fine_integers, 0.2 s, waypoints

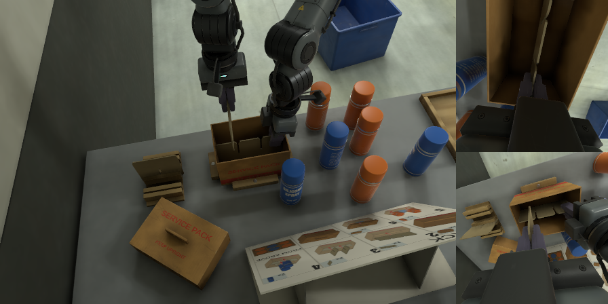R 537 -117 217, 5 0 -100, 6 100 0, 6. L 566 -14 85, 0 -15 -99, -100 1 0, 6. Base. Camera 1050 -126 819, -54 -1 -84, 14 98 -10
53672,-11661,21673,984,30881,0,622,56633,-1423,8477,21386,-21505,1546,622,0,0,0

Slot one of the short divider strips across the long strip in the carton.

53820,-10848,19649,17,30891,42,23,56659,-1404,8434,21421,-21517,1625,0,-6,1,-2
